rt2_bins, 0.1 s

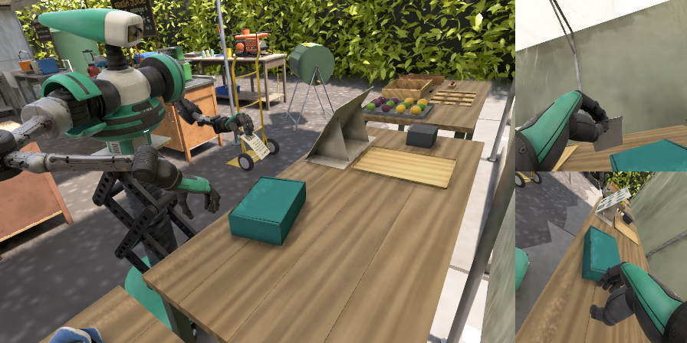R 470 -251 160, 0 2 -100, 42 91 2, 38, tips 15 21 124, 21 73 125, 4 75 125, -13 74 122, -27 77 109. L 443 128 240, 73 -54 -42, -55 -9 -83, 0, tips 17 -43 124, 23 -54 125, 7 -55 126, -10 -43 56, -22 -42 51. Base. Camera 933 -784 618, -40 79 -46, 91 41 -9

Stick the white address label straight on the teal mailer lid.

0 141 136 129 128 127 129 167 127 121 129 128 130 128 128 128 128 128 128 128 128 128 128 136 113 125 127 129 130 255 128 128 128 128 128 128 128 128 128 128 128 128 128 128 128 128 128 128
